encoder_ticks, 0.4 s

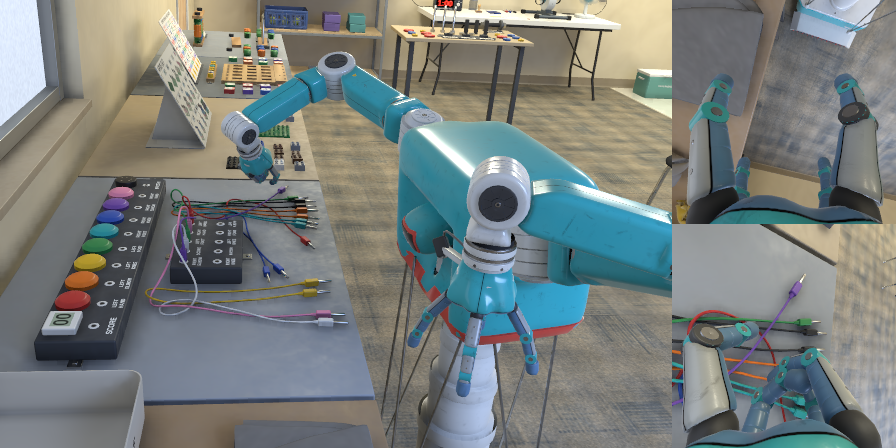R joints 89 88 -101 101 85 -101 -115, 363 -565 865, -37 -50 -79, -80 60 0, 44, tips 0 -43 119, -12 0 96, 0 15 123, 17 0 76. L joints 94 129 -68 131 -59 100 -94, 234 458 1025, 0 0 -100, -50 -86 0, 126, tips 0 73 123, 73 0 123, 0 -73 123, -73 0 123. Torso joints 341. Base. Camera 577 1105 1506, -22 -89 -41, -98 21 6
3065,3054,895,3197,3011,899,740,44,0,-43,119,-12,0,96,0,15,123,17,0,76,3120,3518,1277,3541,1381,3183,981,126,0,73,123,73,0,123,0,-73,123,-73,0,123,341,0,0,2048

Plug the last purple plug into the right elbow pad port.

3000,3077,852,3186,2897,946,682,44,0,-43,119,-18,0,84,0,15,122,17,0,80,3120,3518,1278,3540,1381,3184,981,126,0,73,123,73,0,123,0,-73,123,-73,0,123,340,0,0,2048
